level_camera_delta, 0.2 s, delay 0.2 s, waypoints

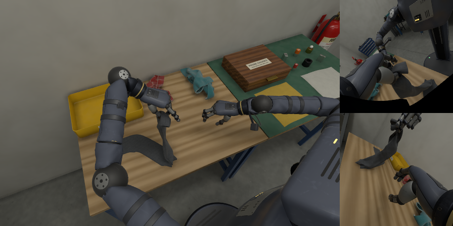R 180 732 486, -37 93 7, -91 -38 18, 50, tips 15 15 125, 24 79 126, 6 80 125, -10 40 66, -21 39 60. L -28 599 415, 21 98 -6, -97 21 13, 8, tips 22 -47 121, 23 -99 126, 5 -41 122, -10 -43 57, -22 -42 52. Base. Camera 875, -1 81 59, 100 1 0

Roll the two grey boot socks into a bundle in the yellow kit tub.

R500500500500500501499t500500500i500500500m500500500r500500499l500499500 L466528515511496497503t493502501m500497501r500500500l501500499 B500500500
